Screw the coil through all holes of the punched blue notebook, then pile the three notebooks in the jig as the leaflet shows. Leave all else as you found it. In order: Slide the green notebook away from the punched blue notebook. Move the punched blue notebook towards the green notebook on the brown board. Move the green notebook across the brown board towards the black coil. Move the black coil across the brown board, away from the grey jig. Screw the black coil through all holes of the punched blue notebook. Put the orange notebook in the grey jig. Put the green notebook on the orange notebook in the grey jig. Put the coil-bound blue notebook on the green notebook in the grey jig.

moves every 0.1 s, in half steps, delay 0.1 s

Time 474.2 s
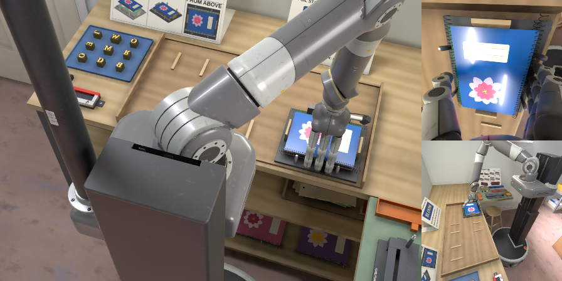C554 R579816476504599513470513406152t500404674i530594676m500594676r470594676e566654435

R497444500
R500422500
R500408500
R500404500e500444423
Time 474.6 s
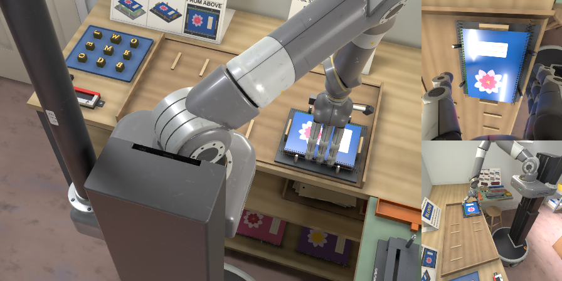C554 R579803476505599513470513406152t500404674i530594676m500594676r470594676e566645428

R500416500
R500440500
R499466502
R499486502
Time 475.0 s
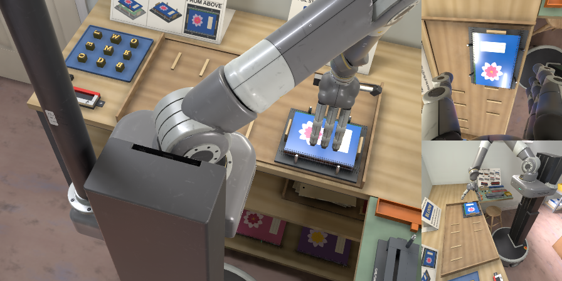C554 R579785476505599513470514406152t500404674i530594676m500594676r470594676e564634415

hold
hold
hold
hold
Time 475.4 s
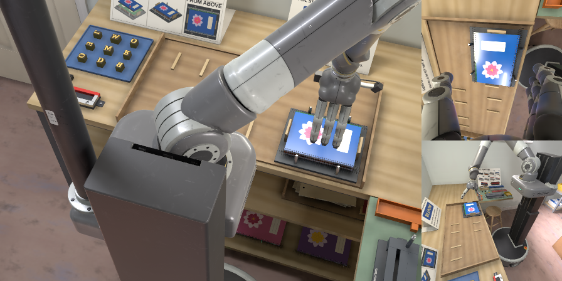C554 R579784476504599513470513406152t500404674i530594676m500594676r470594676e564633414

hold
hold
hold
hold
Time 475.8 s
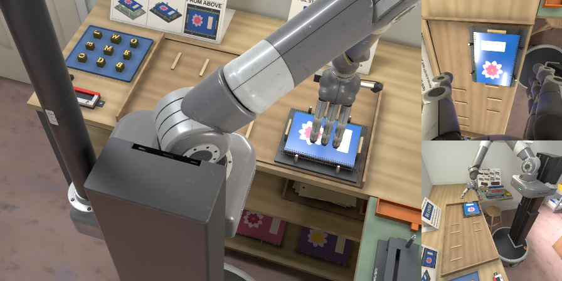C554 R579784476504599513470513406152t500404674i530594676m500594676r470594676e564633414

hold
hold
hold
hold
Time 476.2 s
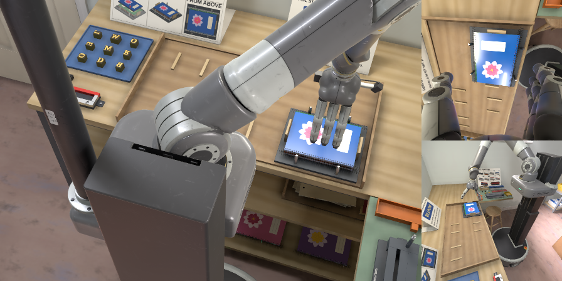C554 R579784476504599513470513406152t500404674i530594676m500594676r470594676e564633414

done
